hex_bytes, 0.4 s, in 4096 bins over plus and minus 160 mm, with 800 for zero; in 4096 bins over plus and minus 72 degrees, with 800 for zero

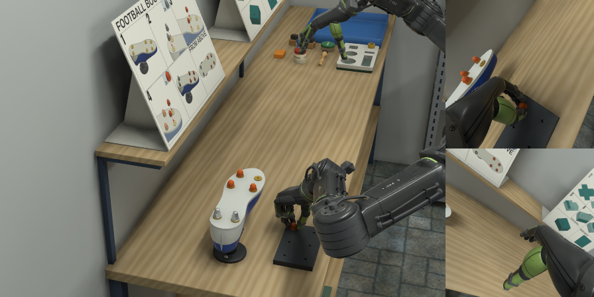R 273 713 1780, 0 100 0, -92 0 39, 96, tips 15 -12 123, 21 106 124, 4 106 125, -13 107 122, -28 104 102. L 179 1041 1442, 0 100 0, 69 0 -73, 10, tips 15 -33 124, 24 -57 125, 6 -58 126, -10 -40 63, -21 -40 56. Base. Camera 1074, 0 49 87, 100 0 0

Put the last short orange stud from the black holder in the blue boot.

8008008008008008000008008008008008008008008008008008008008008008007F27B66867FA8016C9FFF8008008008008008008008008008018007EF7FB7FC7E3800800800
